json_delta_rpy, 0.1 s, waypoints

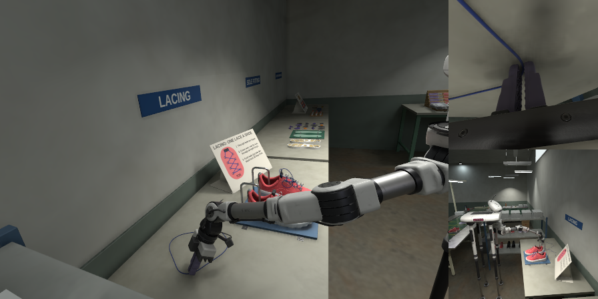R 951 253 15, 35 35 -87, -71 71 0, 6. Base. Camera 564 745 639, 40 -86 -32, -92 -39 -9

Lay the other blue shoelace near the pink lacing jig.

{"arm": {"position": {"x": 0.1, "y": 0.5, "z": -0.9}, "rotation": {"roll": -0.4, "pitch": 0.0, "yaw": -0.9}, "grip": 0.00}, "base": {"forward": 0.0, "left": -1.1, "turn_left": 0.0}}
